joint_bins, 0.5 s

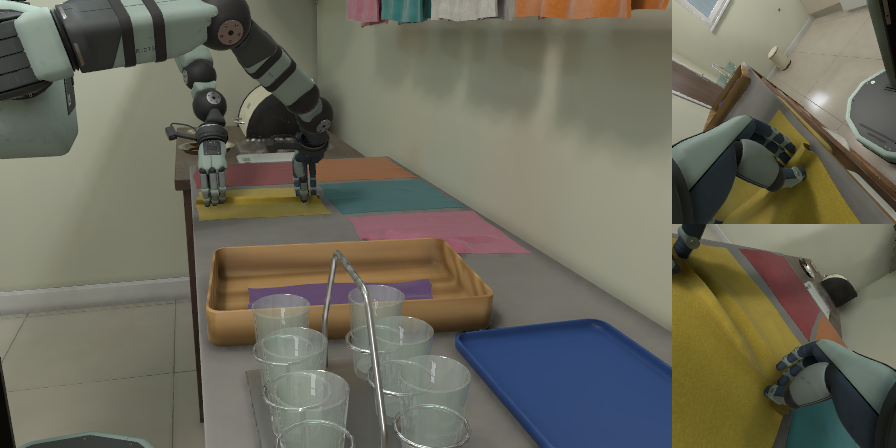R joints 105 -7 32 64 -7 -30 -68, 544 93 13, 1 -1 -100, 10 100 -1, 16, tips 13 25 105, 18 62 105, 4 46 106, -11 42 103. L joints 126 29 18 124 -5 -13 -106, 356 112 13, 0 0 -100, 10 100 0, 17, tips 12 -18 105, 18 -50 105, 3 -44 105, -10 -41 103. Torso joints 675. Base. Camera 232 -1146 342, 28 91 -29, 95 -30 0

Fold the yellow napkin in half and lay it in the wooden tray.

129 128 128 129 128 128 128 5 128 134 126 128 125 128 128 124 127 128 134 128 127 128 128 128 128 128 128 22 128 128 128 128 134 128 128 131 128 128 129 128 128 128 128 128
